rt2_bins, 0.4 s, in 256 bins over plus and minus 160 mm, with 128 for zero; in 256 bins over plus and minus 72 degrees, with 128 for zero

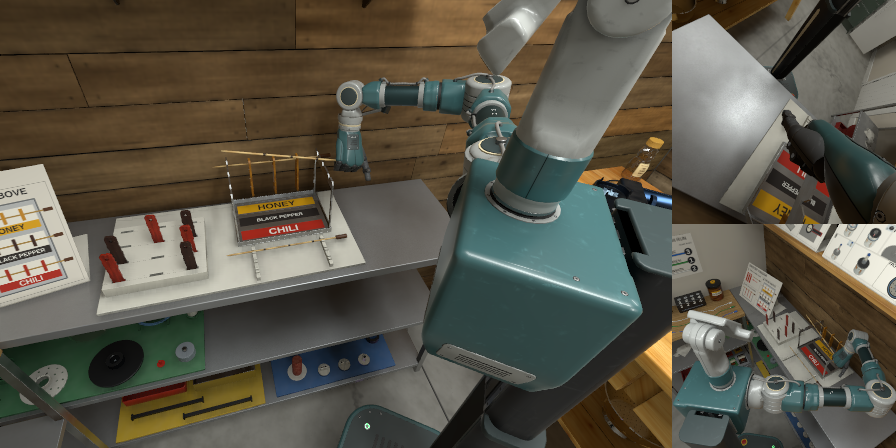R 404 -474 179, 31 -25 -92, -57 73 -39, 0, tips 54 100 78, 23 47 56, 5 45 53, -12 43 51, -29 45 53. Base. Camera 146 370 760, 23 -71 -67, -93 -37 7

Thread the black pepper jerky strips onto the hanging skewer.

0 130 171 124 134 133 122 255 128 128 128 128 128 128 128 128 128 128 127 126 128 128 127 128 128 128
